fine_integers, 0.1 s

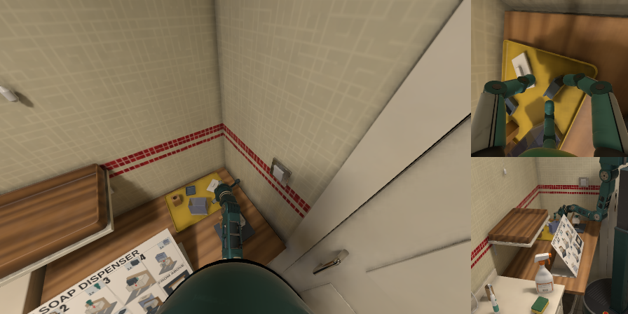R 583 69 48, 50 18 -85, -82 -20 -53, 55, tips 0 -36 153, 30 18 152, -31 18 153. Base. Camera 111 -1 818, 70 -1 -71, -2 -100 0
58283,6881,4760,-20831,16197,-4116,5473,0,-3582,15272,3042,1756,15221,-3122,1802,15273,0,0,0

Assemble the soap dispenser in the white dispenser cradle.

58252,6882,4746,-20836,16200,-4110,4700,0,-2982,15272,2592,1506,15221,-2571,1502,15273,1,0,-3
